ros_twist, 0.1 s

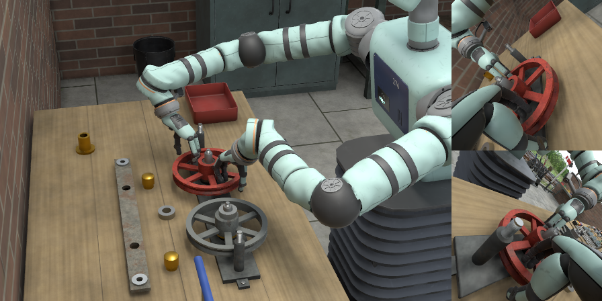R 560 -181 45, 0 0 -100, -53 85 0, 41, tips 12 12 105, 18 66 105, 3 65 105. L 472 -38 46, 0 0 -100, -54 84 0, 41, tips 13 -11 105, 17 -65 105, 3 -65 105. Base. Camera 760 1247 970, -18 -83 -53, -98 21 0

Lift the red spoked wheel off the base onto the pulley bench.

right_twist: {linear: {x: 0.000, y: 0.000, z: 0.000}, angular: {x: 0.00, y: 0.00, z: 0.00}}
right_gripper: {position: 0.033}
right_thumb: {thumb_x: 0.000, thumb_y: 0.011, thumb_z: 0.000}
right_index: {index_x: 0.000, index_y: -0.016, index_z: 0.000}
right_middle: {middle_x: 0.000, middle_y: -0.016, middle_z: 0.000}
left_twist: {linear: {x: -0.001, y: -0.002, z: -0.003}, angular: {x: 0.00, y: 0.00, z: 0.00}}
left_gripper: {position: 0.034}
left_thumb: {thumb_x: 0.000, thumb_y: -0.011, thumb_z: 0.000}
left_index: {index_x: 0.005, index_y: 0.015, index_z: 0.000}
left_middle: {middle_x: 0.000, middle_y: 0.016, middle_z: 0.000}
cmd_vel: {linear: {x: 0.000, y: 0.000}, angular: {z: 0.00}}
